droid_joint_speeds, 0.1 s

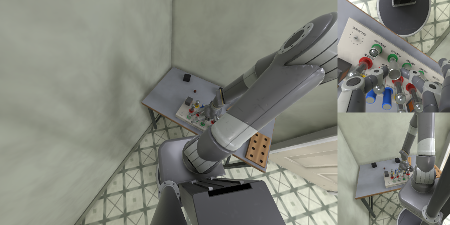R joints 63 28 27 140 -37 22 -93, 330 -195 950, 0 5 -100, 19 98 5, 23, tips 0 -23 176, 30 105 171, 0 23 178, -30 105 171. Torso joints 877. Camera 5 147 1728, 48 -8 -87, -16 -99 0

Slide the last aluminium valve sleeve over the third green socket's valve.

[-0.18, 0.15, -0.22, -0.01, -0.11, -0.19, 0.18, 0.95, 0.000, 0.000, 0.000, 0.000, -0.030, 0.020, 0.000, -0.012, -0.010, 0.000, -0.023, 0.011, 0.000]
